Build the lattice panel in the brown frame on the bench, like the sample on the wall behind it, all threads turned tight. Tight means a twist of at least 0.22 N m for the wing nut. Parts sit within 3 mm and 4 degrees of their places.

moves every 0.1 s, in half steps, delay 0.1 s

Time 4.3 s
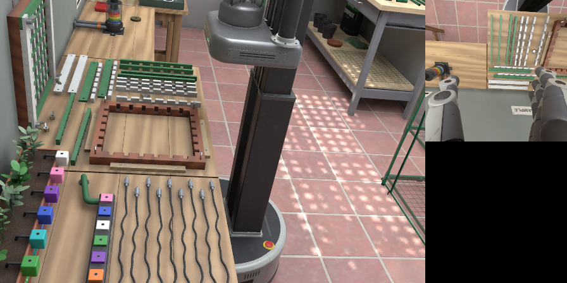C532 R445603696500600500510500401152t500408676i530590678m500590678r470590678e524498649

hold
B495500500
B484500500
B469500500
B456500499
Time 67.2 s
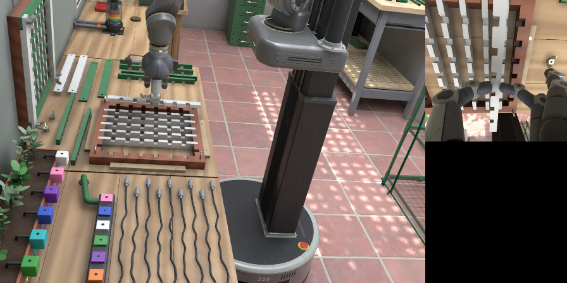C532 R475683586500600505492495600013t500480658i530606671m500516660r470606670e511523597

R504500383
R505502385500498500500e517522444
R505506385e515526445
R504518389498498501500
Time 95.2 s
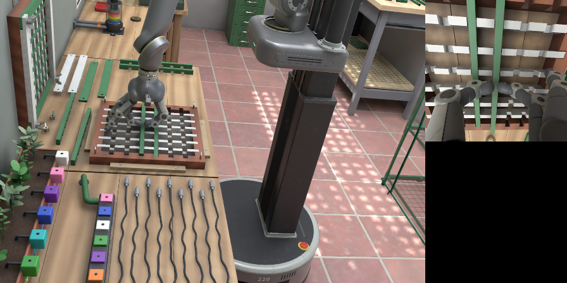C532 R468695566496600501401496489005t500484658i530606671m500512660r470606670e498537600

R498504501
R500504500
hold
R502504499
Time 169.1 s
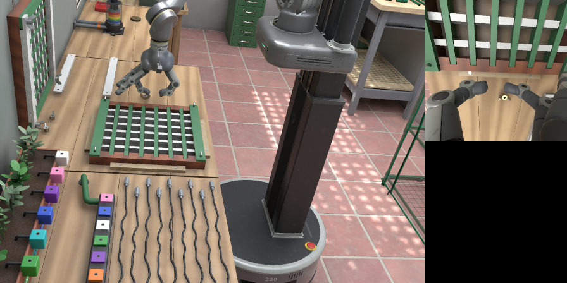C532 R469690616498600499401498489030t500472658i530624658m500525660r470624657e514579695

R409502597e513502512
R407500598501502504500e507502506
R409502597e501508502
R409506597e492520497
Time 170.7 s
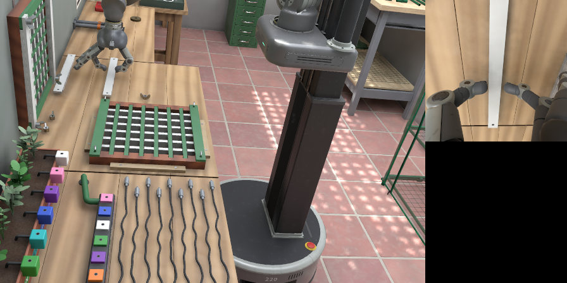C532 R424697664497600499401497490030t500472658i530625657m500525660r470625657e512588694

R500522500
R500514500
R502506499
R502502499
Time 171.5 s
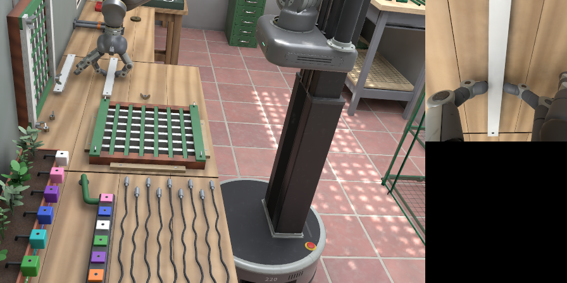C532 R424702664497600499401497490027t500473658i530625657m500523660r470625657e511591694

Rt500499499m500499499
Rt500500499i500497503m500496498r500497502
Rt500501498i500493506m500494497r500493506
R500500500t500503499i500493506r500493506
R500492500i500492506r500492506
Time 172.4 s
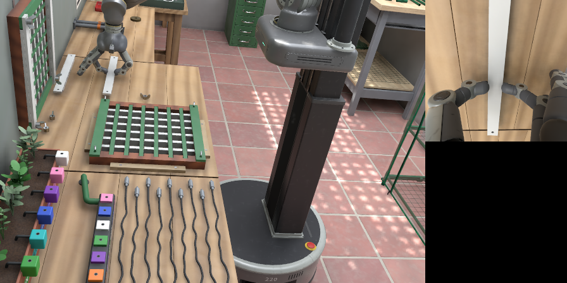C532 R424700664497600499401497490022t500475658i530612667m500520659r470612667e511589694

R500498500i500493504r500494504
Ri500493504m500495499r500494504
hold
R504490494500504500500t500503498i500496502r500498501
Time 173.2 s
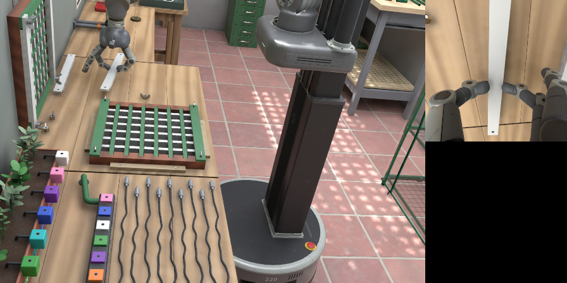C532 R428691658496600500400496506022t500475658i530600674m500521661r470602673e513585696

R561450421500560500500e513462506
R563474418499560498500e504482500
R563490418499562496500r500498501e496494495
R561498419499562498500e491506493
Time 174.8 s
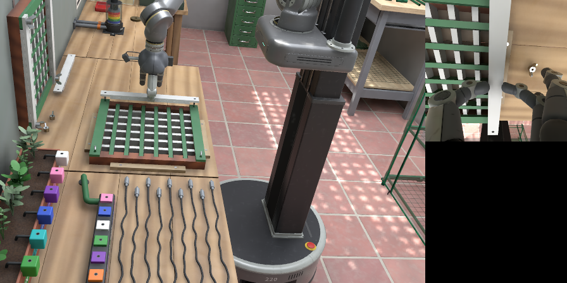C532 R469688606499600503489497599022t500475658i530600674m500521661r470600674e508587690

R500502500500502500500
R500508500
R499510498
R499506498
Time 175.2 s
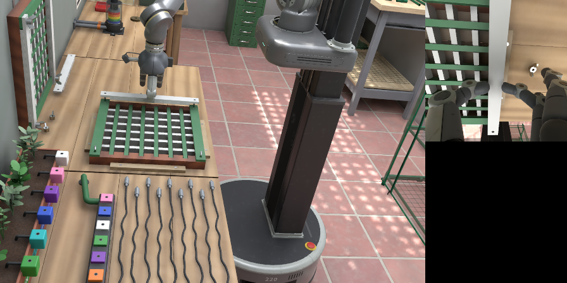C532 R469689606499600503490497599022t500475658i530600674m500521661r470600674e507588690

R501502497
R502502499
R503502501
R501502504
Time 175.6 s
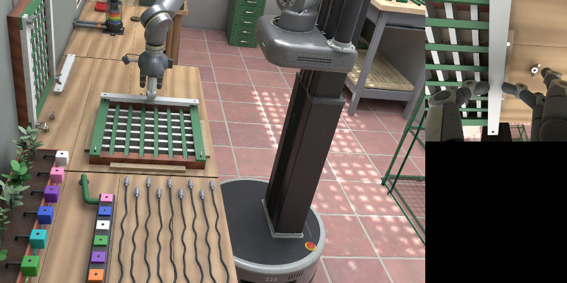C532 R470690605499600503489497599022t500475658i530600674m500521661r470600674e507589689

hold
R498502501
R497502499
R499504498
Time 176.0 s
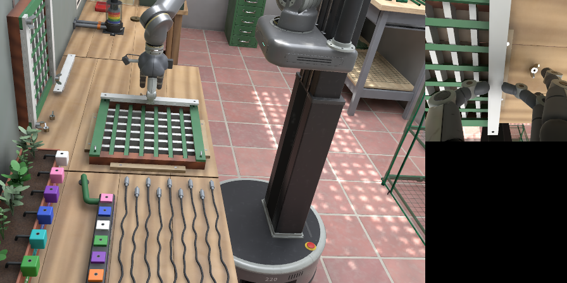C532 R469690606499600503490497599022t500475658i530600674m500521661r470600674e507589690

hold
hold
hold
R500506500
R500514500e501514502
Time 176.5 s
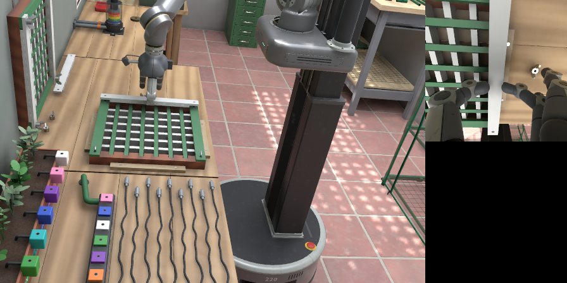C532 R469691606499600503489497599022t500475658i530600674m500521661r470600674e507589689

R500514500
R500510500
R500506500501500502500
hold
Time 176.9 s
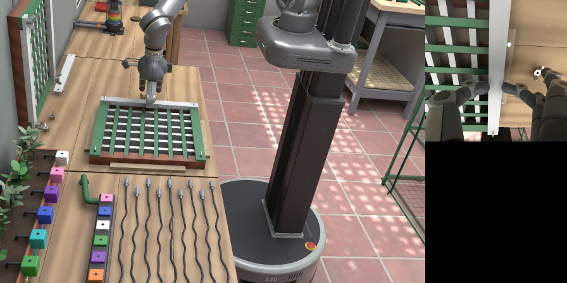C532 R469694605499600503489497599022t500475658i530600674m500521661r470600674e507592689

hold
R500500500t500502499m500496498
R500496500t500501500m500499500
R500488500t500499500m500501500
R501480502
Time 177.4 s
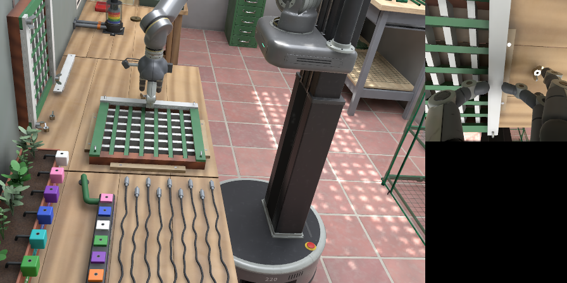C532 R469693605499600503489497599022t500475658i530600674m500521661r470600674e507591689

R495470508500502500500t500498500i500502499m500503500r500502499
R482462515499506503500t500490501i500513493m500511500r500513492
R468464529500508504500t500486505i500518489m500519508r500516490
R456472543500512504500t500480515i500516489m500525518r500516489e518488519
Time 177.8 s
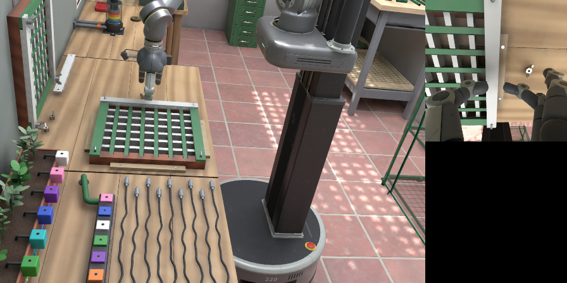C532 R467686608497600503492497600033t500471659i530608670m500527661r470606670e509587691

R450486549500514506500t500474516i500510492m500522514r500513491e518498519
R449498552500514506500t500472512i500508493m500526509r500510492e518502519
R447500552500514506500t500471505i500506495m500526502e514502514
R447498552501514508500t500470502m500529501r500502498e514502514
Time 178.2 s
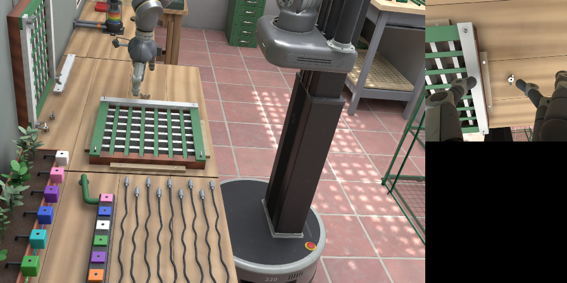C532 R455683619493600503503497600093t500442675i530622659m500558678r470622659e513586695

R447500552501514508500t500471500m500528500r500505496
R449502552503514507500r500505496
R449500550503514507500r500503497
R449500550501514508500t500495499
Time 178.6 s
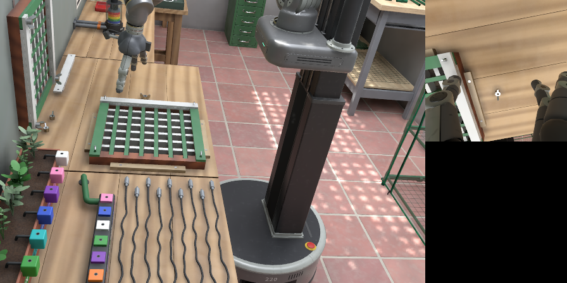C532 R444683631489599505514496599152t500410676i530625657m500590678r470625657e515586697

R447500552501516508500t500498500r500501499e503508503
R447500552503516507500r500503497e503510503
R447498551503514507500e500506500
R449498550503514507500e494506496
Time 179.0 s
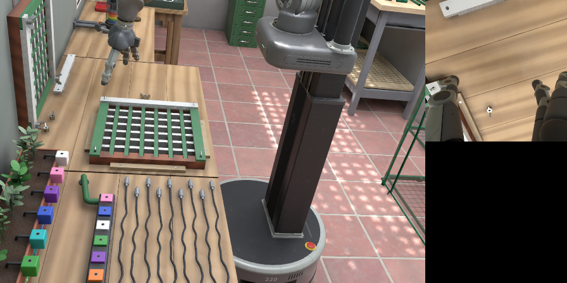C532 R432683643484598508526496597152t500407676i530624657m500591678r470622659e516587698

R449500552503514507500e494510496
R447502552505514509500
R449502550505514509500
R449498550503514507500
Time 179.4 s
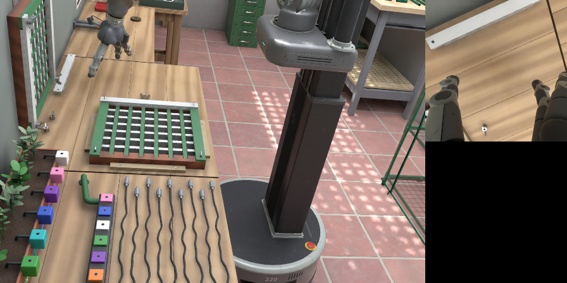C532 R420684654480597512536496593152t500407676i530624657m500591678r470622659e514589697

R449498552503514507500
R447500552505514507500e486514486
R447504551505514507500
R446510549505514507500
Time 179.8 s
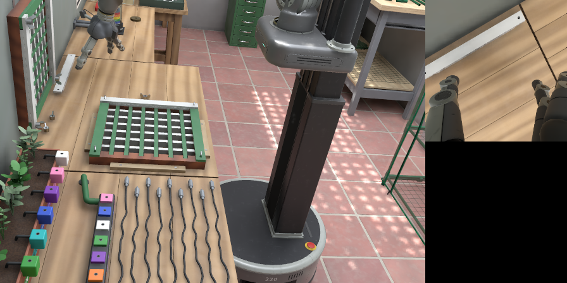C532 R408684666478596517547495588152t500407676i530624657m500591678r470622659e511591694

R449518550505514507500
R455528545505514507500
R465524533505510507500
R479516519
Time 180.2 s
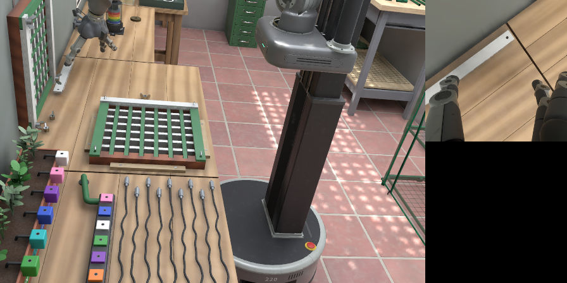C532 R397688677476594522556495583152t500407676i530624657m500591678r470622659e506596688

R490508508501502504500
R499502503501502502500
hold
hold
R499508498
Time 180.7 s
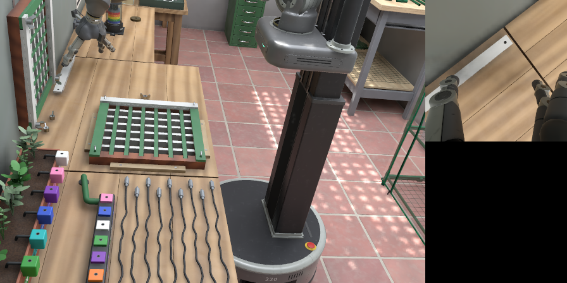C532 R395690679475594523557495582152t500407676i530624657m500591678r470622659e505598686

R499518498
R499522498
R499522498e500518496
R495514498e497518493
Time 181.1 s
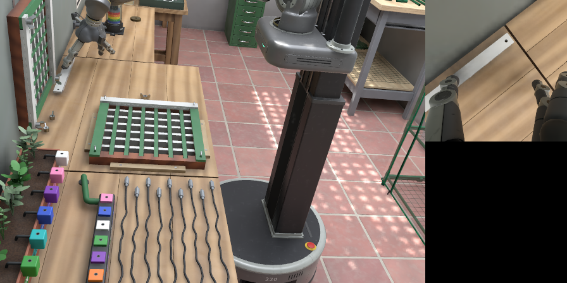C532 R395693678475594523558495582152t500407676i530624657m500591678r470622659e504599685

R487504499
R478500498
R471498496
R473500496
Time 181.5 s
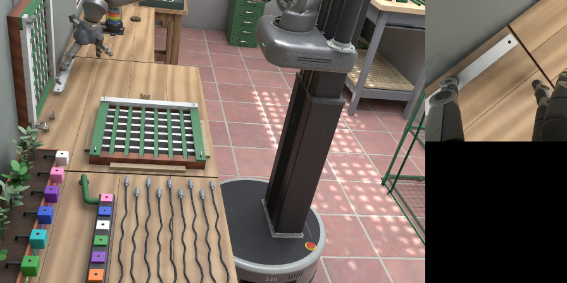C532 R392695678475594523557495582152t500407676i530624657m500591678r470622659e502602682

R480500497
R489502500
R496508501
R500514500
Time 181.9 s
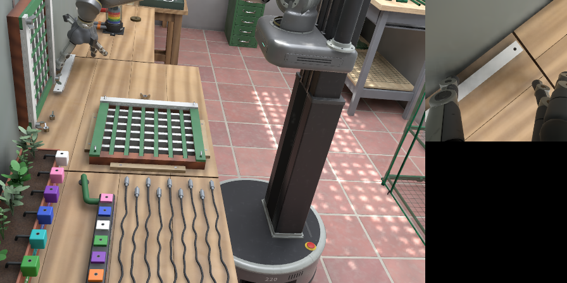C532 R388695677475594523557495582152t500407676i530624657m500591678r470622659e499603676

R502516499
R502514499
R503508501
R510502503
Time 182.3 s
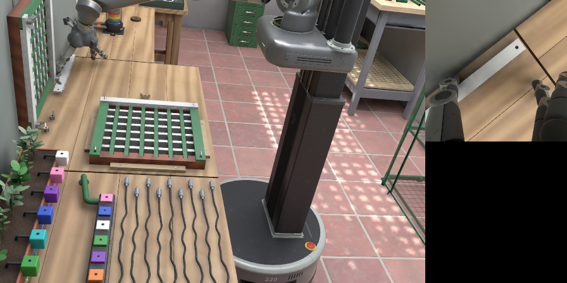C532 R388698677475594523558495582152t500407676i530624657m500591678r470622659e499605676

R519500504
R523498504
R524500501
R524500501e519500527
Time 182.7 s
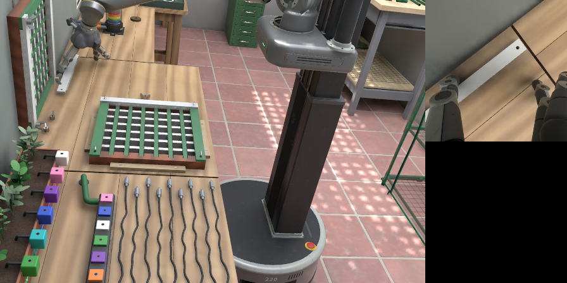C532 R391698678474594524557495582152t500407676i530624657m500591678r470622659e501604680

R527500503
R527500503
R527500503
R524500501
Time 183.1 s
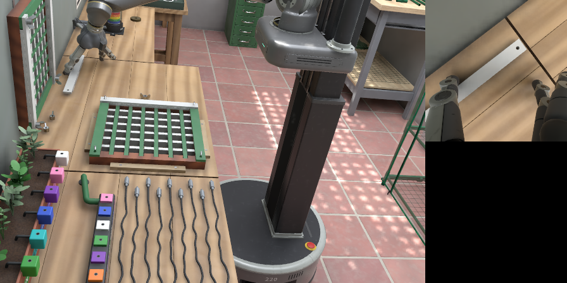C532 R397698679474594524558495582152t500407676i530624657m500591678r470622659e506603686

R522500502
R514500503
R505498502
R502484499
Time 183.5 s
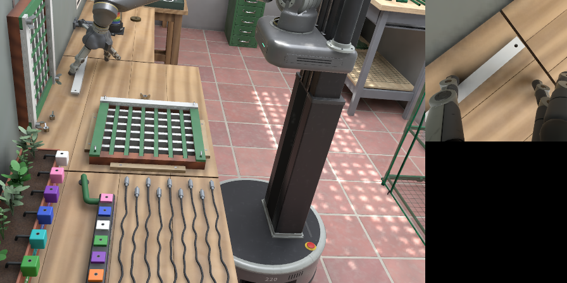C532 R401698679474594524557495582152t500407676i530624657m500591678r470622659e509602690

R501468497
R502464499
R503470501
R501484502
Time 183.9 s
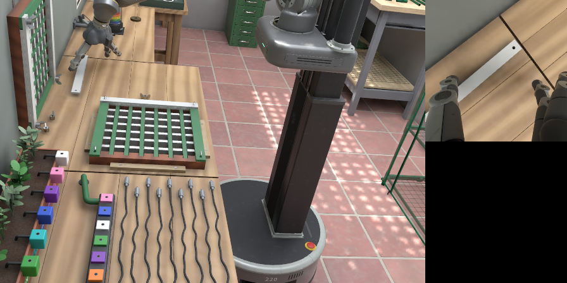C532 R402693679474594524557495582152t500407676i530624657m500591678r470622659e509598691

hold
hold
R515500501e514504514
R536500503
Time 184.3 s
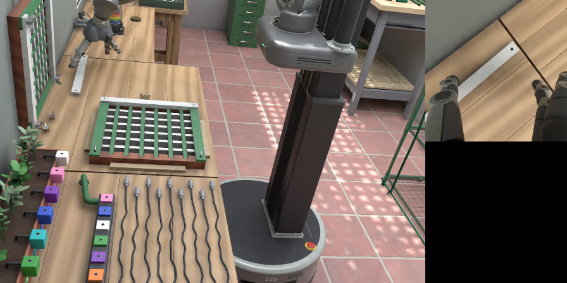C532 R402691679475594523557495582152t500407676i530624657m500591678r470622659e509596691

R563498508
R585498510
R598500509e572484560
R596500510e570488552
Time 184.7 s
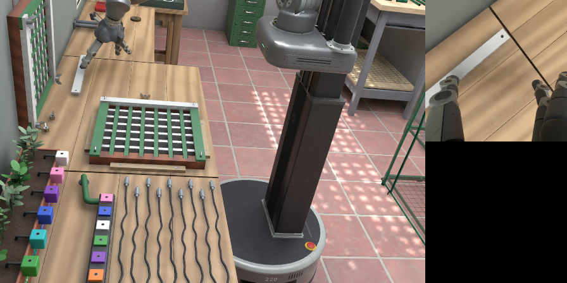C532 R415691680474594524557495582152t500407676i530624657m500590678r470622659e519594701

R571502507e549488537
R543500505e531492520
R520502501
hold
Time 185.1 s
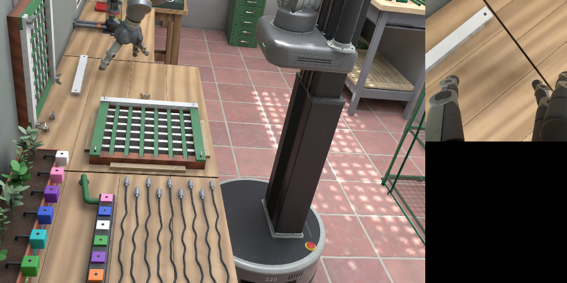C532 R431691682474594523557496582152t500407676i530624657m500590678r470622659e531592709

hold
hold
B504500500
B517500500
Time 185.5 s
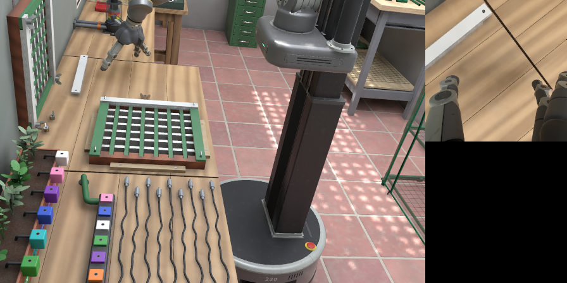C532 R432691682474594523557495582152t500407676i530624657m500590678r470622659e531591710

B530500500
B535500500
B529500500
B515500500
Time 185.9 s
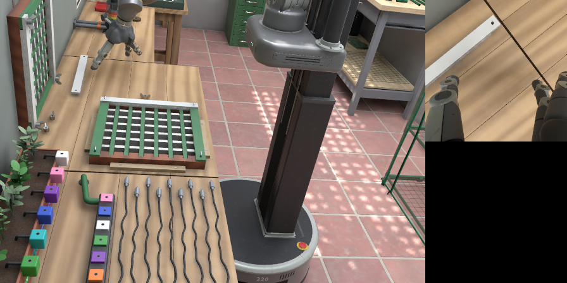C532 R420691681475594523557495582152t500407676i530624657m500590678r470622659e520591708

hold
hold
hold
hold
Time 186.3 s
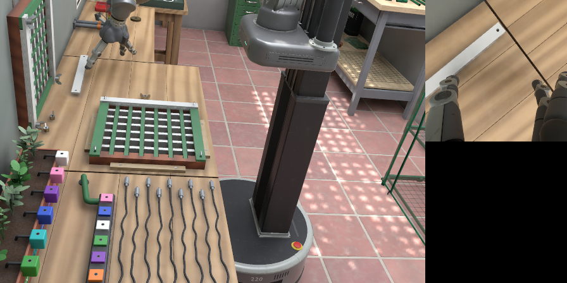C532 R417690681475594523557495582152t500407676i530624657m500590678r470622659e516591708

hold
hold
R497500499500502500500t500507500m500492500r500502498
R494500496499506498500t500512500m500488500
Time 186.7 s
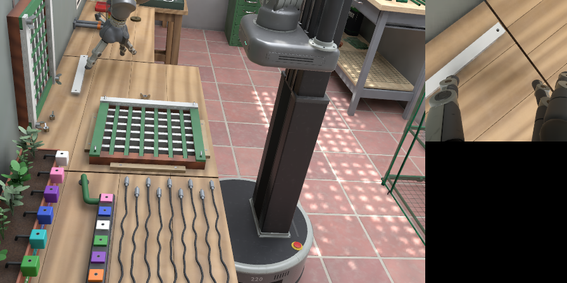C532 R417691681475594523557495582152t500407676i530624657m500590678r470622659e516591708

R490500491497510497500m500489499
R487500488496514495500t500509499m500490499r500503497
R484500487496516495500t500508499m500489499
R483498485496516495500t500507499m500488500
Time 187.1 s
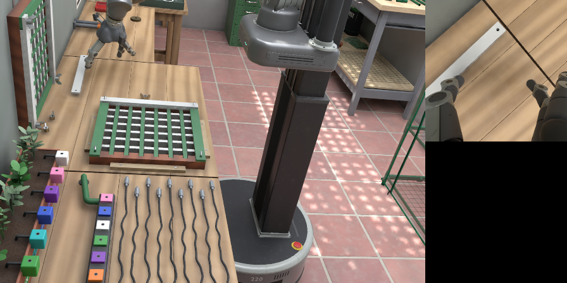C532 R415691679478595523563495577134t500420676i530624657m500577678r470621660e512592706

R483498485494516496500t500507499m500488500
R484500487493518494500t500507500m500487501
R484500487495516493500t500507500m500488500
R484500487496516495500t500508500m500488500
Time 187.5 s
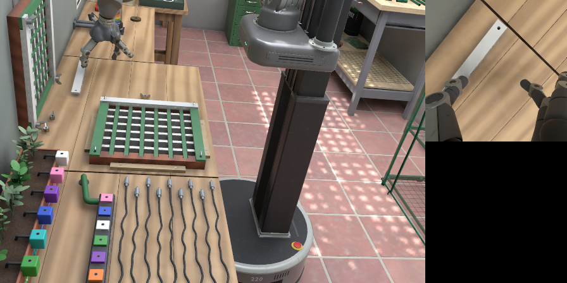C532 R411691676485597522573496568111t500428676i530624657m500562678r470621661e506593701

R484500487495518498500t500509500m500488500
R484498487494518496500t500510500m500488494
R484498487494516496500t500510500m500488489
R483500485495516498500t500510500m500487483
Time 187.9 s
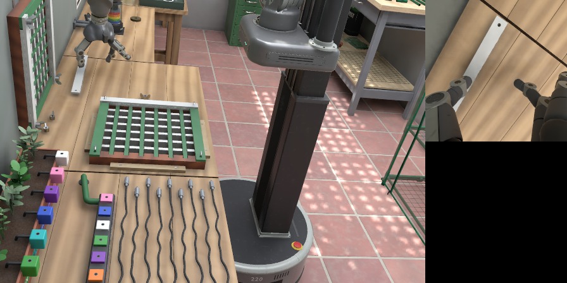C532 R408691673492598519581495558087t500437676i530624657m500547677r470621661e501594696

R484500487495516498500t500510500m500489487e482514481
R484500487492516497500t500509500m500490493e482516481
R484500487492518497500t500511493m500492498e485512482
R484500487495518498500t500512488
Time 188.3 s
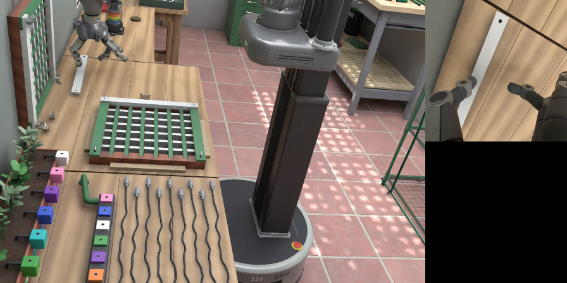C532 R404691670497599515588496547061t500447676i530624657m500532661r470621661e497597692

R484498487495516498500t500512485
R484498487493516498500t500512487
R485500489493516498500t500510492
R484500487493516498500t500507496
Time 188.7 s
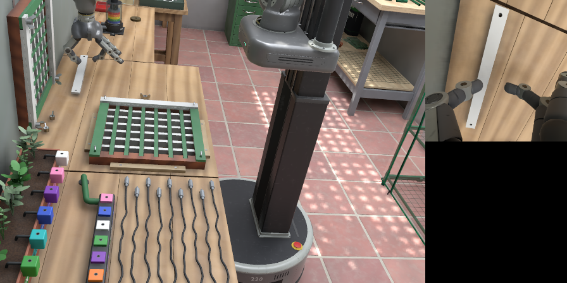C532 R401690667500599510594496535040t500463661i530624657m500526660r470621661e493599688

R484502487493518498500t500505499
R484506487493518498500t500494504m500497499r500503497
R485514489494516500500t500503501m500499500r500505496
R487520488494514500500t500503500
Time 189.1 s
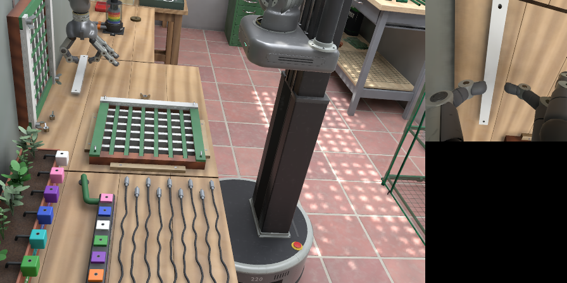C532 R398691664503600505597496522033t500469658i530624657m500526660r470621661e489601683

R491520493496510500500m500501500
R494514496498506501500m500501500r500501499
R497506497498504501500
R500502500
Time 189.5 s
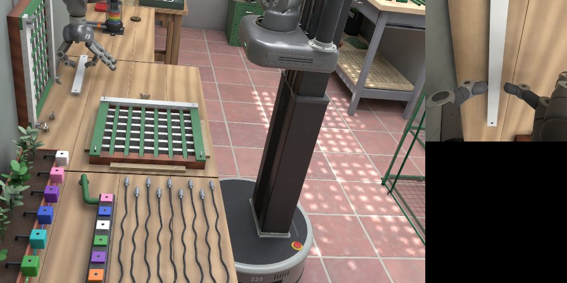C532 R395695662503600501599496514030t500472658i530624657m500525660r470625657e487604680

hold
hold
R500504500
R500510500
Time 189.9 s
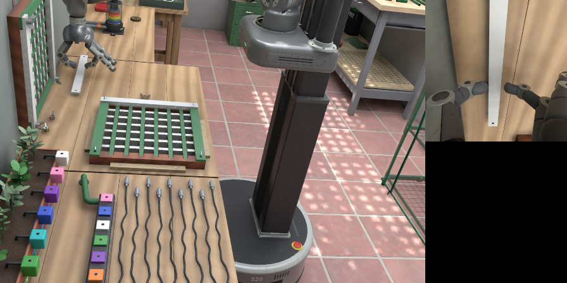C532 R395695662503600500599497514030t500472658i530624657m500526660r470625657e487604680

R500520500
R500524500
R500522500
R500514500e500514496
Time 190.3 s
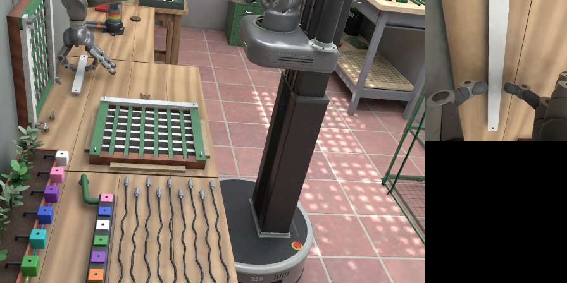C532 R395699662503600500599497514030t500472658i530624657m500526660r470625657e487607679

R500506500e501510497
Re502506499
hold
Rt500504500m500496500
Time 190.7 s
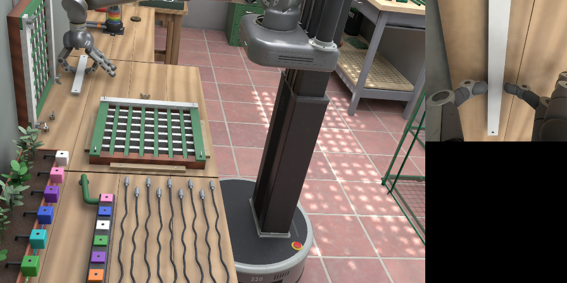C532 R395701662503600500599497514030t500472658i530624657m500526660r470625657e487609678

Rm500495500
Rt500504500m500495500
Rt500504500m500495500
Rt500499499m500499499
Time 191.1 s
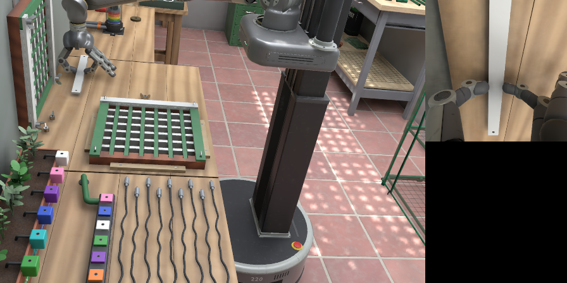C532 R395701662503600500599497514024t500475658i530624657m500522660r470625657e487609678

Rt500501499i500498502m500496498r500496503
R500500500t500501498i500493506m500495497r500493506
R500494500t500503499i500491507r500493506
R500486500i500491507r500492506
Ri500492506r500492506
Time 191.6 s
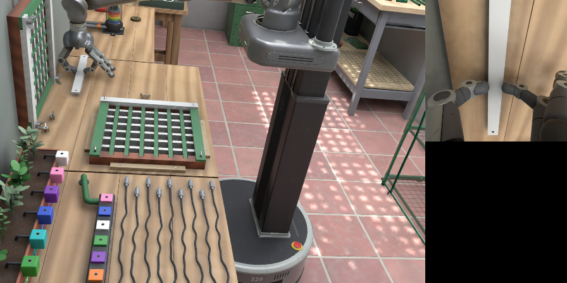C532 R395701662503600500599497514023t500475658i530619662m500521659r470619662e487608678

Ri500492505m500495499r500492506
Ri500492505r500492505
Ri500494504r500493504
R501494497500498500500t500504498i500493504m500495498
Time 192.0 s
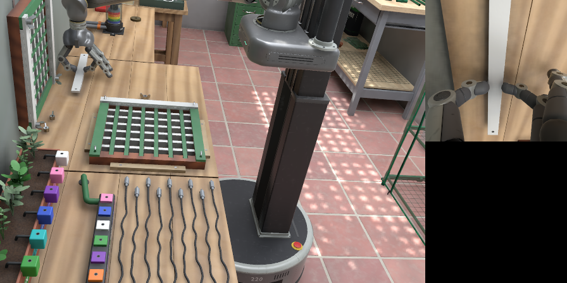C532 R395700662503600500599497514022t500475658i530608669m500520660r470610669e488608679

R509478486500494500500r500495503
R520458469500488500500i500497502r500495503
R539434440500480500500i500497501
R552416413500472500500
